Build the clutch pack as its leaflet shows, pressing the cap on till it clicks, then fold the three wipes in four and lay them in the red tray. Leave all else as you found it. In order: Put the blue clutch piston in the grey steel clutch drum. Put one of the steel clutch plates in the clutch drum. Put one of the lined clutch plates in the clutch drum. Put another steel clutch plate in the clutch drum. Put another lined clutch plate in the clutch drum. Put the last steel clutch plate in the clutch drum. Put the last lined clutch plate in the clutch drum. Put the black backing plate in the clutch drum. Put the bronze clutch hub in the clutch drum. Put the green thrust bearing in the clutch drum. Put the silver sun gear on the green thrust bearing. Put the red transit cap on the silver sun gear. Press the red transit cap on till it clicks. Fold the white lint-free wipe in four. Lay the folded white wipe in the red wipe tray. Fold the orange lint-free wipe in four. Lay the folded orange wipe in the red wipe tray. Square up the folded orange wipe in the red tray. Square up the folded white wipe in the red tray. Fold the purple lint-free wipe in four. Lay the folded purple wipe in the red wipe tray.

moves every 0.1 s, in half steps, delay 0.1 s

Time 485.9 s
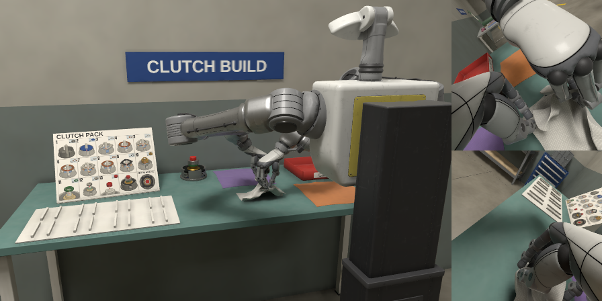C514 R542623585500600501403500476000t518544633i525560635m506559634r489546560e634522615 L537623609503600491402501482000t517457632i518441634m507452568r489453560e462557540

R504492499t500506498 L500490500500498500500t500495499
R504494499t500506498 L501494499500498500500t500495499
Rt500506498 Lt500493498i501506498
Rt500506498 Lt500493498i501507498
Rt500506498 Lt500493498
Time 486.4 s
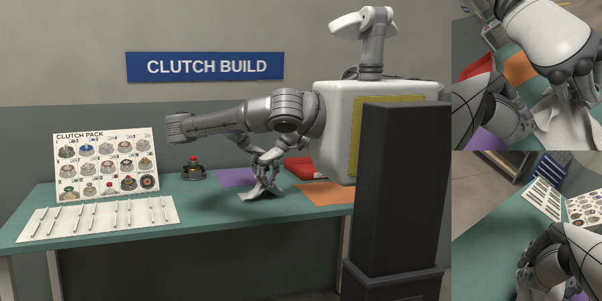C514 R542622585500600500403500476000t518544633i525560635m506559634r489546560e635521615 L536622609503600491402501480000t517458633i518442634m507452568r489453560e461557540

Rt500506498 Lt500493498
Rt500506498 Lt500492497
Rt500506498 Lt500491497i501507497
R503496497t500506498 L503496500t500491497
R501494499t500506498 L503494500t500492497
R501490501t500506498 L501488501t500492498
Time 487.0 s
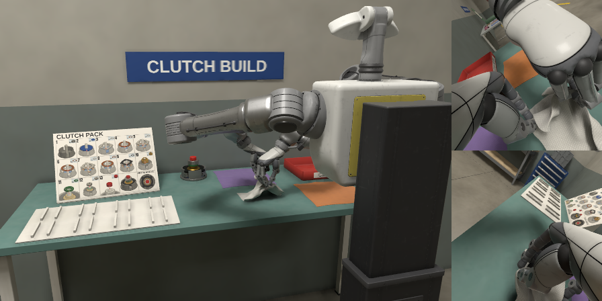C514 R542622585500600500403501476000t518544633i525560635m506559634r489546560e635521615 L536622609503600491402501480000t517458633i518442634m507452568r489453560e461557540

R503484503t500506498 L501484504t500492498
R503478503t500506498 L501478507t500492498
R503474506t500506498 L503472509t500492497
R503468509t500506498 L501468510t500492497e504478516
R501464510t500506498 L501466510t500492497e504476516
